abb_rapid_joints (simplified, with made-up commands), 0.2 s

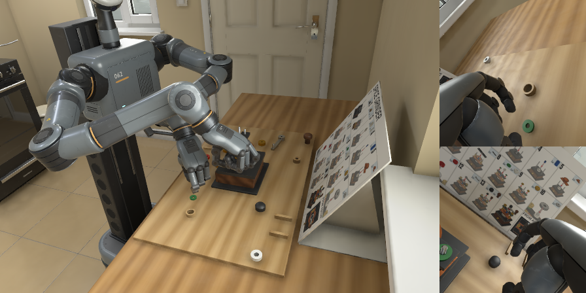R joints 55 60 -37 102 65 -76 33, 658 -211 140, -5 4 -100, 97 24 -3, 22, tips 18 20 108, 26 73 109, 6 44 74, -13 40 66. L joints 83 14 -78 91 48 -70 69, 529 -225 50, -1 1 -100, -87 50 1, 16, tips 18 -24 107, 26 -69 109, 6 -44 75, -13 -40 67. Torso joints 583. Base. Camera 1004 -778 610, -48 71 -52, 85 53 -7
T_ROB_R: MoveAbsJ [54.6,60.5,-37.3,101.7,65.2,-75.8,32.8], v10, fine, tool0;
T_ROB_R: g_MoveTo 22.0;
T_ROB_R: Set_thumb [17.5,19.8,107.7];
T_ROB_R: Set_index [26.4,73.0,109.2];
T_ROB_R: Set_middle [5.6,43.6,74.1];
T_ROB_R: Set_ring [-13.1,40.4,66.0];
T_ROB_L: MoveAbsJ [82.8,14.5,-77.7,90.6,48.1,-70.1,69.4], v10, fine, tool0;
T_ROB_L: g_MoveTo 16.1;
T_ROB_L: Set_thumb [17.6,-23.7,107.0];
T_ROB_L: Set_index [26.0,-68.8,108.8];
T_ROB_L: Set_middle [5.6,-43.7,75.0];
T_ROB_L: Set_ring [-13.1,-40.3,66.8];
Set_torso [583.5];
Set_base [0.0,0.0,0.0];

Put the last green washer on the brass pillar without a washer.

T_ROB_R: MoveAbsJ [53.8,61.1,-36.4,94.9,67.3,-71.9,23.0], v300, fine, tool0;
T_ROB_R: g_MoveTo 22.3;
T_ROB_R: Set_thumb [17.7,19.9,107.7];
T_ROB_R: Set_index [26.2,73.2,109.1];
T_ROB_R: Set_middle [5.6,43.7,74.5];
T_ROB_R: Set_ring [-13.2,40.4,66.2];
T_ROB_L: MoveAbsJ [81.6,12.4,-79.2,87.5,45.9,-67.8,69.7], v150, fine, tool0;
T_ROB_L: g_MoveTo 16.0;
T_ROB_L: Set_thumb [17.7,-23.5,107.0];
T_ROB_L: Set_index [25.8,-69.0,108.9];
T_ROB_L: Set_middle [5.6,-44.6,74.6];
T_ROB_L: Set_ring [-13.1,-40.3,67.5];
